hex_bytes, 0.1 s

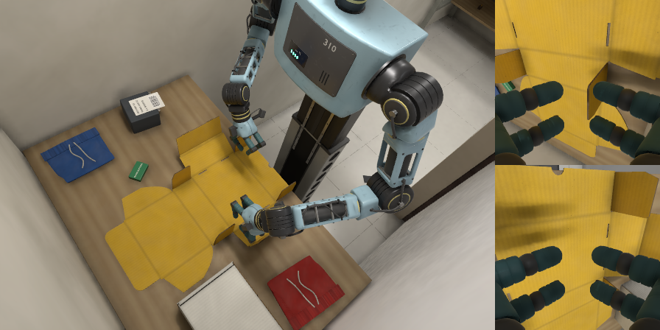R 130 996 633, 31 87 -39, 54 -49 -68, 23, tips 19 -20 110, 19 19 109, -19 19 109, -19 -20 109. L 102 994 389, -36 87 35, 50 49 -71, 23, tips 19 20 109, 19 -19 109, -19 -20 109, -19 19 109. Base. Camera 1129, 11 86 50, 99 -12 0

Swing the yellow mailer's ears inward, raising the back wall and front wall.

8868BC87C7D6803803CB980080080080080080080080080080080080077A7DC83D83B7DA819CB4800800800800800800800800800800800800800800800
